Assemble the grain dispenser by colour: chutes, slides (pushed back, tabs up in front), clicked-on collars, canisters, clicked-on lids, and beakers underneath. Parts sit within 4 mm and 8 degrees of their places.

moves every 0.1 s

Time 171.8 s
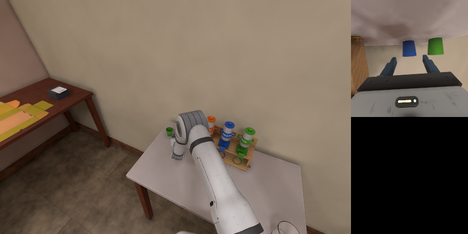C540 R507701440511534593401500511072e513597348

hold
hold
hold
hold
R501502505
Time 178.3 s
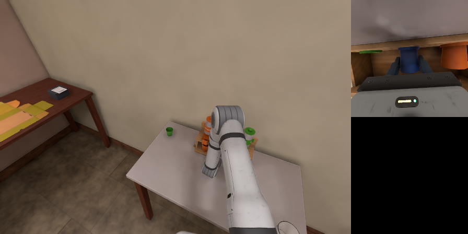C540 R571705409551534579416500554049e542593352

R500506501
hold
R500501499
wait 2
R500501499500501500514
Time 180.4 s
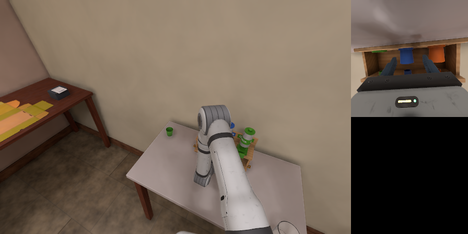C540 R558705397551534579416500555072e528592350

R448495515
R447495519500501499500
R447495522500501499500
R448496523500501500500
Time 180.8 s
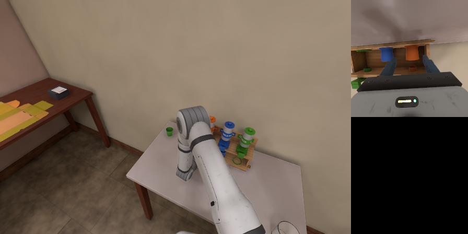C540 R537702404553534578417500556072e511591346

R448496524
R449496525500501500500
R449496527500501500500
R449497528
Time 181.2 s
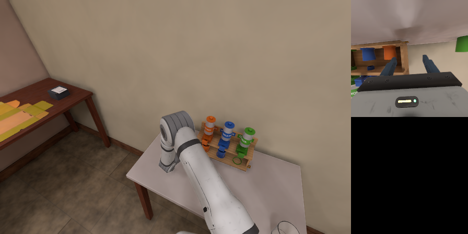C540 R516701414554534577418500557072e498594342

R451497528500501500500
R451498529
R451498531500501500500
R453499532
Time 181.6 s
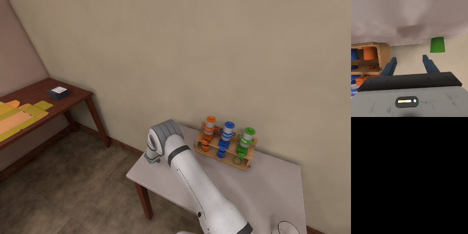C540 R495700426555534576419500559072e490602339

R457500532
R462501531500500500500
R473502528
R485504522
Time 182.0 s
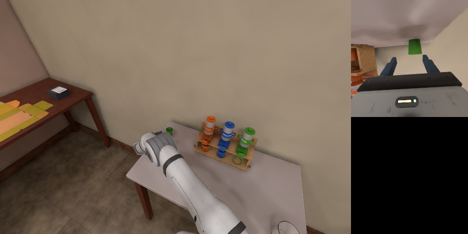C540 R480700438556534575420501560072e486617338

R495504514
R500503508
hold
R501500501
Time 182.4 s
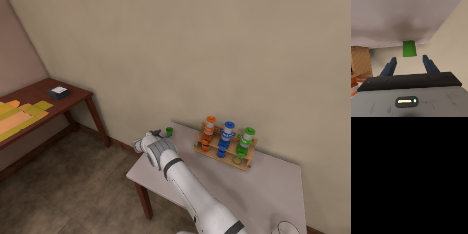C540 R479702442556534575420500559072e486623339

hold
hold
R500500500
R502501502
R505503506
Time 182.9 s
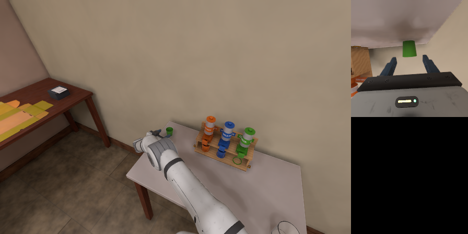C540 R479702443556534576419500559072e486623339

R509507512
R513511518500501501500
R516513521
R516512521
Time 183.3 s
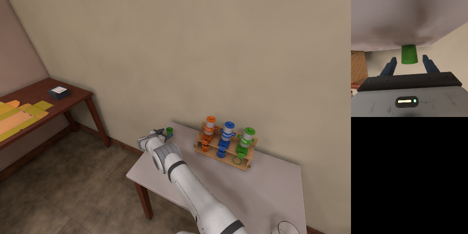C540 R485706450556535575420500560072e490631341

R514510518
R509507512
R505504507
R502501503
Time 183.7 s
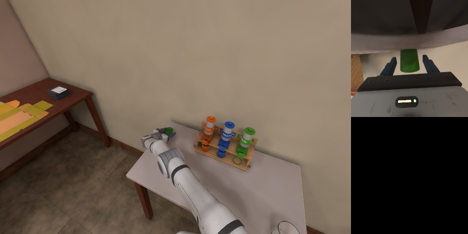C540 R488709455556535575420500560072e494640341

hold
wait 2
R500500500500500500475
hold
hold
